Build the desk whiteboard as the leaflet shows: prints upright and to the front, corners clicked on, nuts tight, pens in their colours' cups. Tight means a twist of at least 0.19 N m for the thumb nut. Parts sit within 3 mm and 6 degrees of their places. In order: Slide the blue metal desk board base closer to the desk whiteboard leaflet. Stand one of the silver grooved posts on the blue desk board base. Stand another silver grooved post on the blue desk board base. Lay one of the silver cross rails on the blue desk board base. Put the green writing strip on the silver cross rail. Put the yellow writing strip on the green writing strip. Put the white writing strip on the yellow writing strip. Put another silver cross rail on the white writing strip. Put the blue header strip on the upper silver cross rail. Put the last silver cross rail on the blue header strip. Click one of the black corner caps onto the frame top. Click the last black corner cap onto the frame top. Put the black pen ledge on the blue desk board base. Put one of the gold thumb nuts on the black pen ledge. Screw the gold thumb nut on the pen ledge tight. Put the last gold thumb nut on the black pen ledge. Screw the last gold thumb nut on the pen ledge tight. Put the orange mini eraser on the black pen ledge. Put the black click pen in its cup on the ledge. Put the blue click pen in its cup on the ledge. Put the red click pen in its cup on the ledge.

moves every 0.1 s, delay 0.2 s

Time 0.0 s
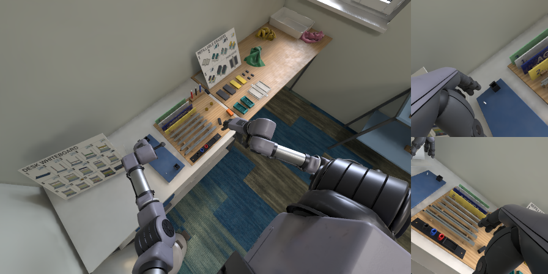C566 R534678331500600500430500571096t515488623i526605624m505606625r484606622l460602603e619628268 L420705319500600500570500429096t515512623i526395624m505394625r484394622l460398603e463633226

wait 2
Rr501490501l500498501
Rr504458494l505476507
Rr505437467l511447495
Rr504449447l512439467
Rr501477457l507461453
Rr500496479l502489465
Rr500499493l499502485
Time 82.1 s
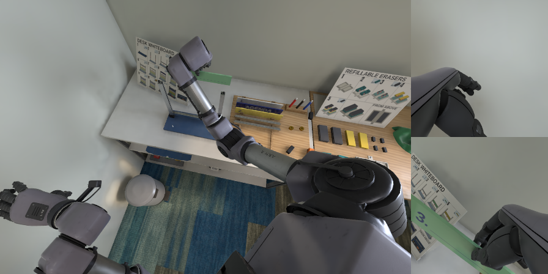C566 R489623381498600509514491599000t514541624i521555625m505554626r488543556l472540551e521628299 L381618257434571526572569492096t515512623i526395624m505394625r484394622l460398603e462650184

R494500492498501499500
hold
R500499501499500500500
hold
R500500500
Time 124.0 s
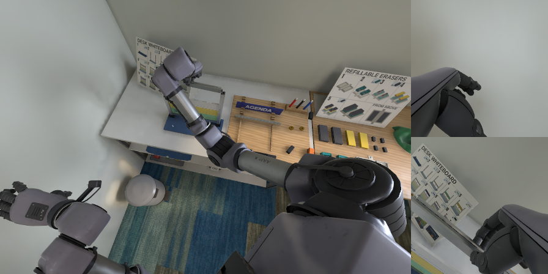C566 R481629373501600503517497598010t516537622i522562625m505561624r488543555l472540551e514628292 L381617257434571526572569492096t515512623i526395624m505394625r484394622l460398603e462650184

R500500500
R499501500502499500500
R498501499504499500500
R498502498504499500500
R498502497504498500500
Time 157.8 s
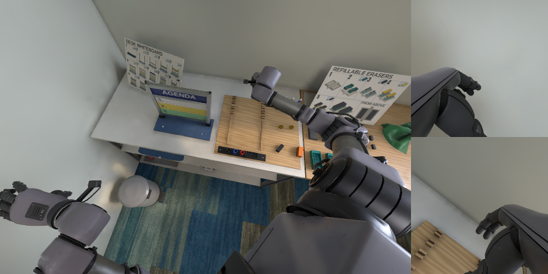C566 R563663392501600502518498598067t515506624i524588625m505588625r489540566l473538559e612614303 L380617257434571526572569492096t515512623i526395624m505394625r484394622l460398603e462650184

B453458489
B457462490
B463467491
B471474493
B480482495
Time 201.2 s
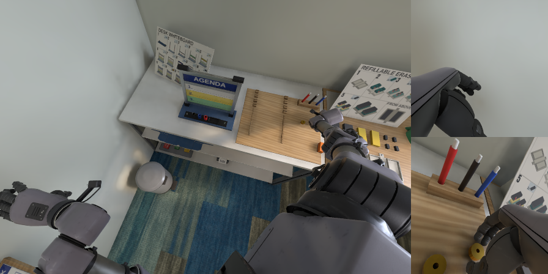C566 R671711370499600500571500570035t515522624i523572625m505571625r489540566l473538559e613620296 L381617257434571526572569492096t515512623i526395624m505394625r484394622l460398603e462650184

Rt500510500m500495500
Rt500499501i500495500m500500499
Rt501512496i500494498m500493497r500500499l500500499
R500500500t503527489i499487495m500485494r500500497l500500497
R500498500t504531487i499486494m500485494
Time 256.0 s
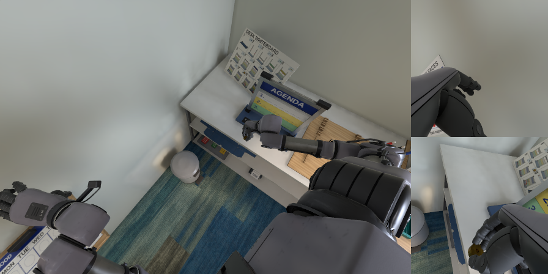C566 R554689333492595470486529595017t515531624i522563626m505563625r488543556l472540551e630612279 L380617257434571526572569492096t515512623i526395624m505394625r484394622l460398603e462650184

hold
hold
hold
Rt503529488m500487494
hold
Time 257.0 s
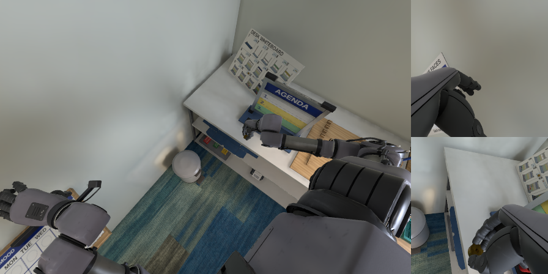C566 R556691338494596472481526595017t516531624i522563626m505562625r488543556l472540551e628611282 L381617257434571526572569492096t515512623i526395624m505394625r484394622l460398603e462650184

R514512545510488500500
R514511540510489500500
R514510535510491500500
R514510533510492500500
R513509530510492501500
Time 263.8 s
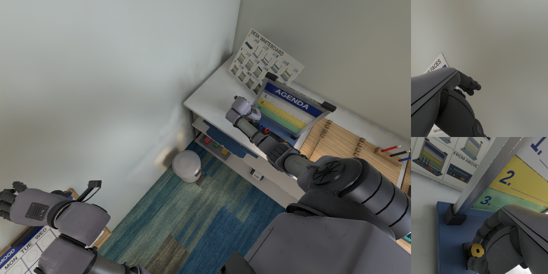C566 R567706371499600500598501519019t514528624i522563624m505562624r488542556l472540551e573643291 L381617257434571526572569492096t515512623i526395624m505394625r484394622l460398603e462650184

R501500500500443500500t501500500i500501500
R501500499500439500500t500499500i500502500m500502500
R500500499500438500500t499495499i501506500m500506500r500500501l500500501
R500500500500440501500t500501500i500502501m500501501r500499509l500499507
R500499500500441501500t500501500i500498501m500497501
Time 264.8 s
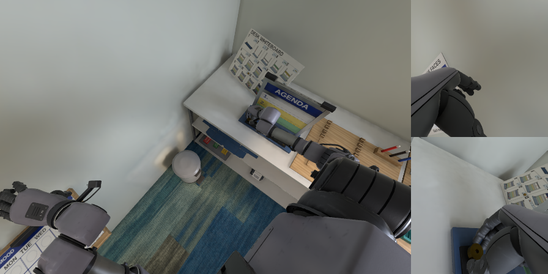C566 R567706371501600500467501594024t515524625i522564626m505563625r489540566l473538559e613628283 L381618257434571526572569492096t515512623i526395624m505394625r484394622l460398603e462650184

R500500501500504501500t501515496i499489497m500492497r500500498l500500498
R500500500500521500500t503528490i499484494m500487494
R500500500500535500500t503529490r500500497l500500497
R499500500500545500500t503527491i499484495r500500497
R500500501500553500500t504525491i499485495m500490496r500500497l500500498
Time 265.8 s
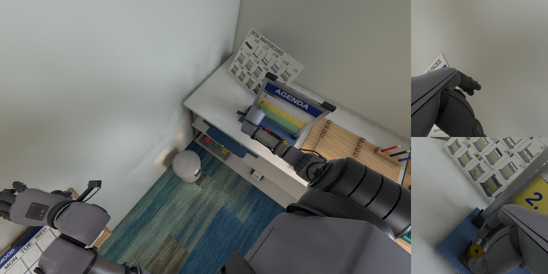C566 R568706371499600500567501574018t513528624i522561625m505559624r489540559l473538555e588643283 L381617257434571526571569492096t515512623i526395624m505394625r484394622l460398603e462650184

R499499501500534499500t504512497l500501498
R499499501499518499500t502507499i500497499m500498500l500500499
R500500501499507499500t500501500i500499500m500499500r500499501l500499501
R500500502500491500500t500499500i500500499
R499500502500466500500i500501500m500500499
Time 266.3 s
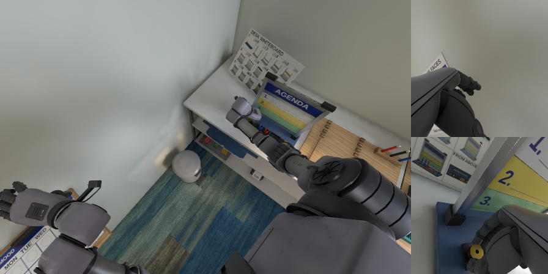C566 R568706371500600500598500518020t513527624i522562625m505561625r488541557l473539552e573642292 L381617257434571526572569492096t515512623i526395624m505394625r484394622l460398603e462650184

R500501501500447500500t501499500m500500499
R500500500500441500500i500501500m500501499
R500500500500438500500t500496500i500504500m500504500
R499500500500439501500t501494499i501508500m500509500r500500504l500500503
R499500499500441502500t502506499i500499500m500500501r500500508l500500506
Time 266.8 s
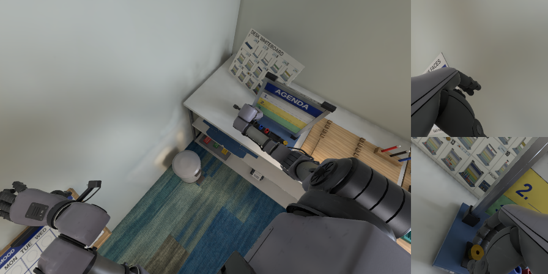C566 R568706372501600499567500574023t514524624i522563625m505561624r488540558l473538553e589642282 L381617257434571526572569492096t515512623i526395624m505394625r484394622l460398603e462650184

R500499499500445502500t503523495i499489498m500491498r500500505l500500504
R500499500500450501500t501502501i500499500m500500501r500500504l500500503
R500499501501465501500t500497501i500502501m500501501r500500502
R500499501500481501500t500511497i500494498m500495498r500500501
R501500500499491501500t502528490i499486495m500486494r500500497l500500498
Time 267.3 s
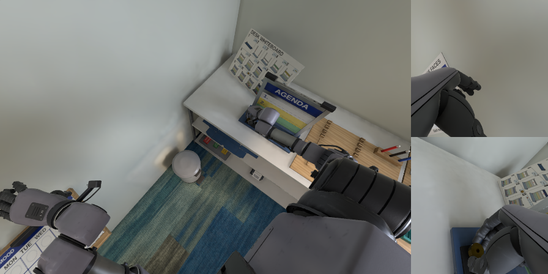C566 R567707371501600500470501595020t516528624i522564625m505562624r489540564l473538558e612629282 L381618257434571526572569492096t515512623i526395624m505394625r484394622l460398603e462650184

Rt504538483i498480492m500482491r500500497
Rt504535485i499483494m500485493r500500497l500500497
Rt503533486r500500497l500500498
Rt503531487m500487494l500500498
Rt502528489i499486495m500488495r500500497l500500498
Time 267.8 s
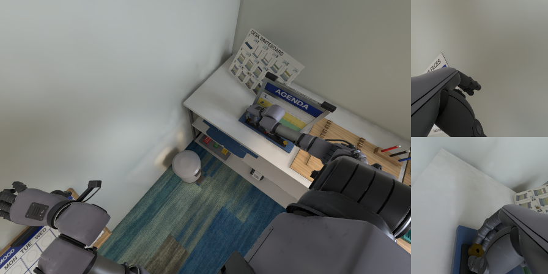C566 R567707371500600500453500588017t516530624i522562625m505561624r489540562l473538556e615625285 L381617257434571526572569492096t515512623i526395624m505394625r484394622l460398603e462650184

R500499501500503500500t502523492i499489496m500491496r500501497l500500498
R500499501500517500500t501520493i499490497m500492497l500501498
R500500501500532500500t501518494i499491497m500493497r500501498l500501498
R500500501500542500500t501517495i499492498m500494498r500501498l500501498
R501500502500551499500t502516496
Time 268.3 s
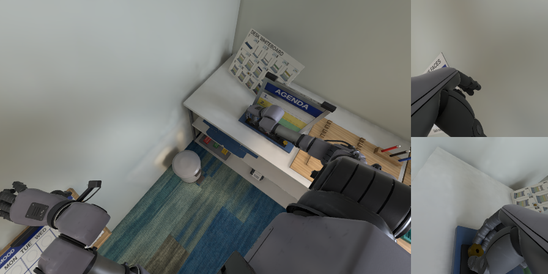C566 R567706371500600499462501592017t515529624i522562625m505561624r488541558l473538554e614627283 L381617257434571526572569492096t515512623i526395624m505394625r484394622l460398603e462650184

R501500502501558499500r500501499l500501499
R501500501501561499500t503517495i499493498r500501499l500501499
R502500501500561499500t503517495i500494498m500495498
R501500501499561499500t503516495i500495498l500501499
R501500500499556499500t503515496m500496498
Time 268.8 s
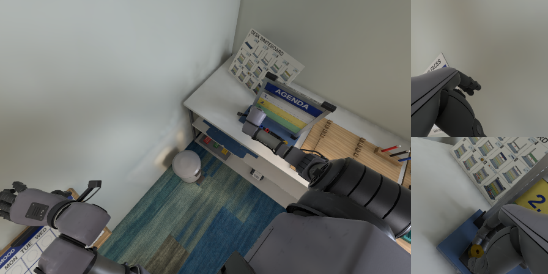C566 R567706372499600500553500585018t514528624i522561625m505561624r488542556l472539551e595640280 L381617257434571526571569492096t515512623i526395624m505394625r484394622l460398603e462650184

R500499500499540499500
R501499500499521499500t502511497i500496499m500496499
R501500501499509499500t501503500i500499500m500498500
R501500501499497499500t500499500i500499500m500499500
R500500501500473500500i500501500m500501500
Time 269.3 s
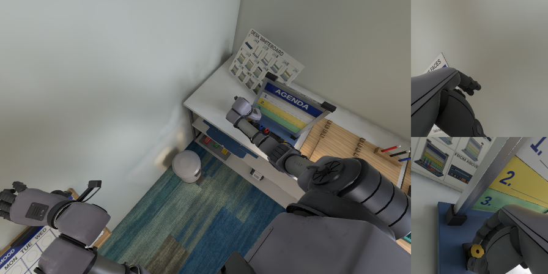C566 R567706371499600501598501518019t515528624i522562625m505562625r488543555l472540551e573642292 L381617257434571526571569492096t515512623i526395624m505394625r484394622l460398603e462650184

R500500501500451500500t500500499
R500501499500440500500t500500499i500502500m500501500
R501501499500439500500t500497500i500504500m500503500
R500500499500439501500t500495500i501506500m500507500r500499503l500499503
R500500500500439501500t500500501i500499500m500498500r500497511l501497509
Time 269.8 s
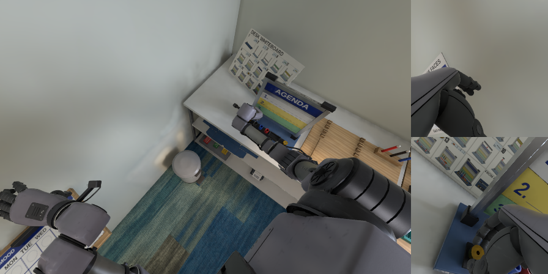C566 R567706372500600500564500577023t515525624i522564625m505563625r488543555l472540551e593641280 L381617257434571526572569492096t515512623i526395624m505394625r484394622l460398603e462650184

R500500499500443501500t501506499m500496499r500498510
R500499499500448501500t500502500i500501500m500499500r500499507
R499499500500460501500t500503500i500500501m500499500
R500499501500476501500t500503500i500497500m500499500
R500500500500489501500t500505499i500498499
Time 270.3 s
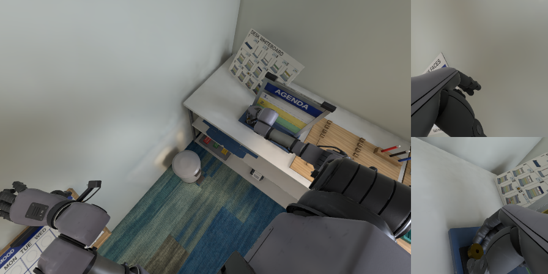C566 R567706371501600500468500595024t515526624i522566625m505564625r489540566l473537559e613627283 L381617257434571526572569492096t515512623i526395624m505394625r484394622l460398603e462650184

Rt502520494i499491497m500492496r500500498l500501498
R501500501499510501500t503533487i499486495m500486493r500500497l500500497
R500500501499528500500t504535485i499484494m500485492
R499500501500539500500t504534485i499482493m500485493r500500497l500500498
R499500501501549500500t505533486i499483494m500486494r500500497l500500498
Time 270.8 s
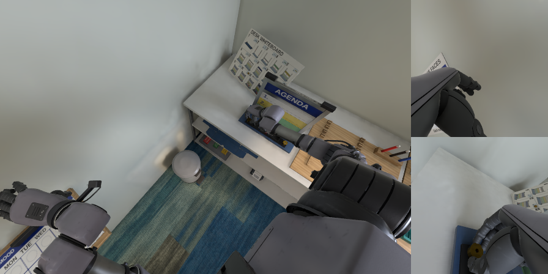C566 R567707371500600499464501593017t515530623i522563625m505560623r489540564l473538557e613628282 L381618257434571526572569492096t515512623i526395624m505394625r484394622l460398603e462650184

R500499502501556500500t505530488i499484495m500487495l500500498
R500499502500560499500t505527490i499486496m500489496r500500497l500500498
R500500502500561499500t505524491i499489496m500491496l500501498
R500500502500561499500t505521493i499492497m500493497r500501497l500501498
R500500502500560499500t504517495i500494498m500495498l500501498
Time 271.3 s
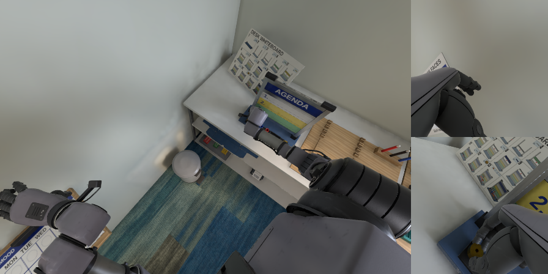C566 R568707371499600499556501583017t513529624i522562625m505560624r489540560l473538554e591642281 L381617257434571526571569492096t515512623i526395624m505394625r484394622l460398603e462650184

R500499501500546499500t504516496m500497499r500501498l500501498
R500499501500526499500t503513497i500495499
R500500501500512499500t502506499i500498499m500497499l500500501
R500500501499503499500t500500499i500500499m500499500r500500501
R500500502499482500500t500499500i500501500
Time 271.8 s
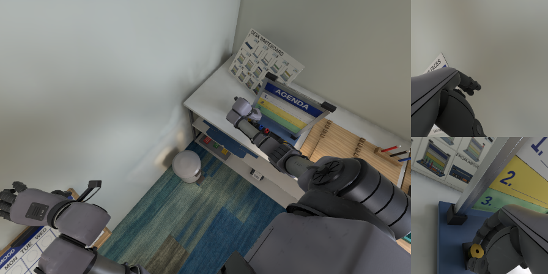C566 R568707371499600500598501522019t514528624i522562625m505561624r488541557l472539551e574643291 L381617257434571526571569492096t515512623i526395624m505394625r484394622l460398603e462650184

R500500502500457500500m500500499
R500500500501442500500t501500500i500501500m500500499
R500500499500440500500t500499500i500502500m500502499
R500500500500439501500t500496499i501506500m500508500r500499502l500499501
R500500500500439501500t501500500i500502501m500502501r500499508l500499507
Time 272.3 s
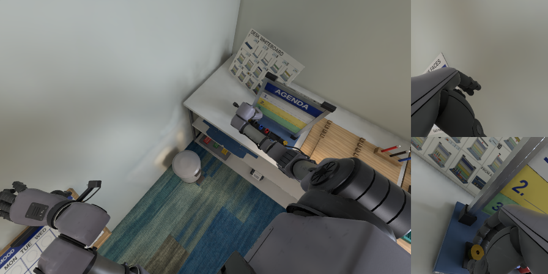C566 R567707372500600500569500573022t514525624i522563624m505562624r488541558l473539553e592642281 L381617257434571526572569492096t515512623i526395624m505394625r484394622l460398603e462650184

R500499499500441501500i500498500m500498501
R499499499500447501500t501500501i500497501m500497501
R499499500500456502500i500496500m500497500r500500502l500500501
R501499501500472502500t501514497i500495499m500495498r500500499l500500499
R501500501500486501500t500502500i500499500m500499500r500500501l500499500
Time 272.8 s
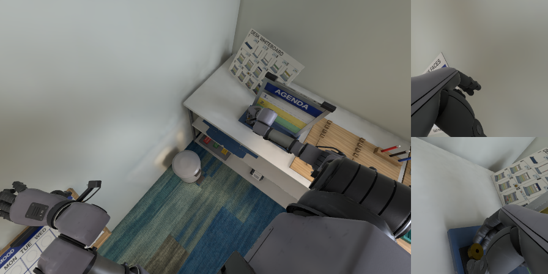C566 R567707371501600500471501596025t515524624i522565625m505564625r489540565l473538560e613628283 L381617257434571526572569492096t515512623i526395624m505394625r484394622l460398603e462650184

R500500500500494501500t500501500
R500500500500506500500t501515496i499491497m500494498r500500499l500500499
R500501500500523500500t503529490i499485495m500487494r500500497l500500497
R499501500500536500500t503529489
R500500501500546500500t504529490i499485495m500488495r500500497l500500497
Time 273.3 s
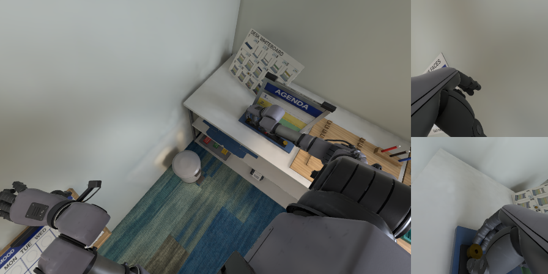C566 R567706371500600500461500592019t515528624i522562625m505560624r489540565l473537559e613628283 L381618257434571526572569492096t515512623i526395624m505394625r484394622l460398603e462650184

R501500501500555500500i499485495r500500497
R501500501500560500500t504526491i499486495m500489495l500500498
R501500501500561499500t504522492i499489496m500491496r500500497l500500498
R501500501500561499500t504518494i499491497m500493497l500501498
R500500501500561499500t504516496i499493498m500495498r500501497l500501498
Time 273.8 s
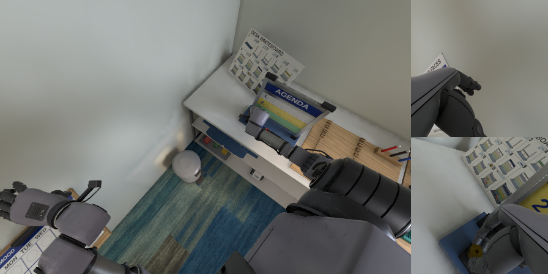C566 R568706372499600500551501586017t514528624i522561625m505559624r489540561l473537555e593641281 L381617257434571526571569492096t515512623i526395624m505394625r484394622l460398603e462650184

R500500501500550498500t504514496i500494498m500496498r500501497l500501498
R499500501499532498500t504514497i500495499m500497499
R500500501499515499500t502507498i500497499m500498499r500499500
R500500501500506500500t500499500i500499500m500499500r500499502l500500501
R500500501500489500500i500500499m500499500
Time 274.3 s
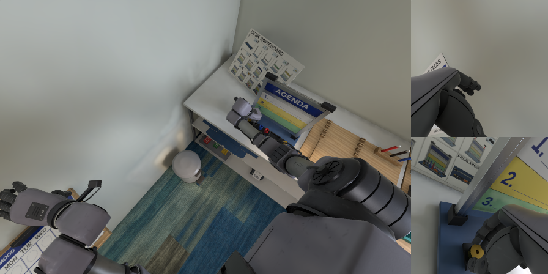C566 R568706371500600500598500521019t514528624i522561625m505561625r488541557l473538552e573643291 L381617257434571526571569492096t515512623i526395624m505394625r484394622l460398603e462650184

R500500501500464500500t500499500i500501500m500500499
R500501500500446500500i500501500m500500499
R500500500500439500500t500499500i500502500m500501499
R499500501500439500500t500496500i500505500m500505500
R499500500500439501500t501494500i501507500m500509501r500500504l500499503
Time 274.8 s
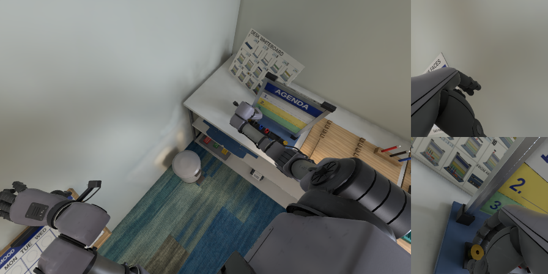C566 R568707372500600500573500568022t514525624i522563625m505561624r489540559l473538553e590642282 L381617257434571526572569492096t515512623i526395624m505394625r484394622l460398603e462650184

R500500499500440501500t501502500i500501500m500502501r500500507l500499507
R501499499500446501500t502519496i499491498m500492498r500500505l500500505
R500499500500453502500t501503500i500499500m500499500r500500504l500500504
R500499501500466502500t500499501i500499501m500499501l500500501
R500499501500482501500t500508498i500497499m500498499r500500501
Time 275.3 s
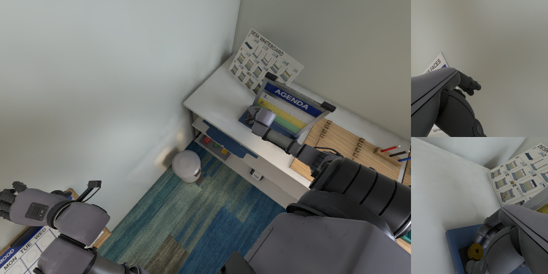C566 R567707371501600500486500599023t515526624i522565625m505565625r489540564l473538558e610631281 L381618257435571526572569492096t515512623i526395624m505394625r484394622l460398603e462650184

R500499501500492500500t502525492i499489497m500489496r500500497l500500498
R500500500500497500500t504538483i499483493m500483492
Rt504536484i499483494r500500497l500500497
Ri499482493m500485493r500500497
Rt504534486i499483494m500486494l500500498
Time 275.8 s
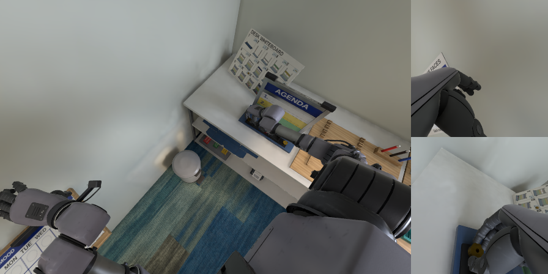C566 R567707371500600500453500588017t515530623i522563624m505561624r489540563l473538558e615625284 L381617257434571526572569492096t515512623i526395624m505394625r484394622l460398603e462650184

Rt503531487i499484494m500487494r500500497l500500498
R500499502500504501500t503527490i499487496m500489496r500501497l500500498
R500499502500519500500t502523492i499490497m500491497l500500498
R500500502500534500500t502521493m500492497r500501497l500501498
R500500502500544500500t502517495i499492498m500494498r500501498l500501498
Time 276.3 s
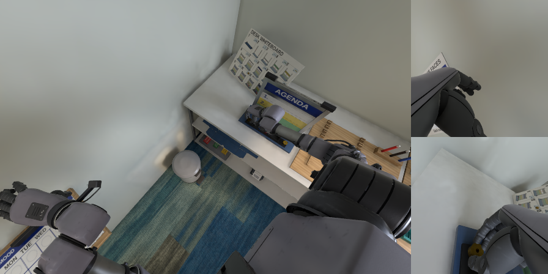C566 R567707371500600500457500590017t515530624i522563625m505561624r488541559l473538554e614627283 L381617257434571526572569492096t515512623i526395624m505394625r484394622l460398603e462650184

R501500502500552500500t502515496i499493498m500495498r500501498l500501498
R501500502500558500500i500494498r500501499
R501500501500561499500r500501499l500501499
R501500501500563499500t503517495
R501500501500562498500t503519494i500494498m500495498l500501499
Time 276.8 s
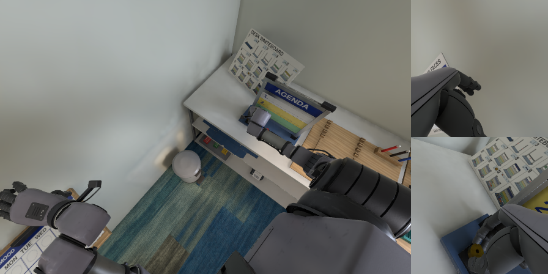C566 R567707371499600499544501590018t514528624i522562625m505561624r488542556l473539552e595641280 L381617257434571526571569492096t515512623i526395624m505394625r484394622l460398603e462650184

R501499501500555498500
R500499501500538498500t503520493i499493498m500494497
R501499501500520499500t502513497i500495499m500495499
R501499501500509499500t501503500i500499500m500498500
R501499501500496499500t501499500i500500499m500499500
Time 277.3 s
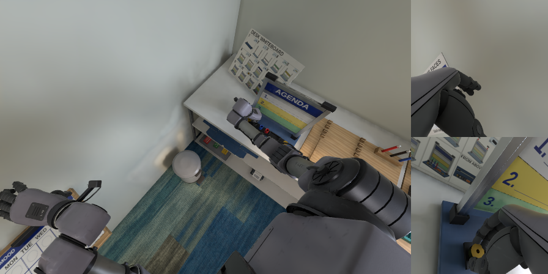C566 R567707371499600500597501525018t513529624i522562624m505562624r488543556l472540551e575643290 L381617257434571526571569492096t515512623i526395624m505394625r484394622l460398603e462650184

R501500501500472500500t501499500i500501500m500500499
R501501501500450500500i500501500m500501499
R500500500500441500500t500500499i500502500
R500500499500440500500t500498499i500504500m500504500
R500500500500439501500t500496500i501505501m500507501r500498504l500499503
